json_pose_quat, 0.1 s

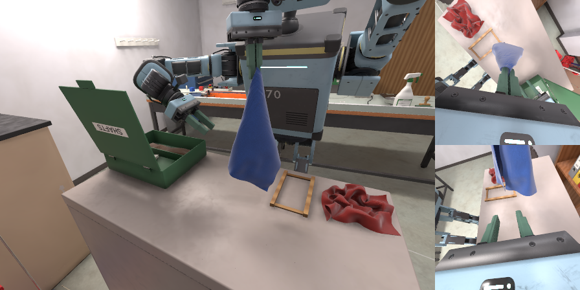R 465 -142 203, -6 80 -59, 100 8 0, 36. L 473 7 362, 11 10 -99, 64 -77 0, 2. Base. Camera 943 169 420, -78 -45 -44, -48 88 -5
{"right": {"position": [0.465, -0.142, 0.203], "rotation": [0.330, -0.604, -0.657, -0.307], "gripper": 0.036}, "left": {"position": [0.473, 0.007, 0.362], "rotation": [0.026, -0.938, -0.339, -0.067], "gripper": 0.002}, "base": [0.000, 0.000, 0.000]}

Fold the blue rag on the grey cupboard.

{"right": {"position": [0.462, -0.108, 0.217], "rotation": [0.317, -0.597, -0.680, -0.284], "gripper": 0.033}, "left": {"position": [0.473, 0.007, 0.363]}}
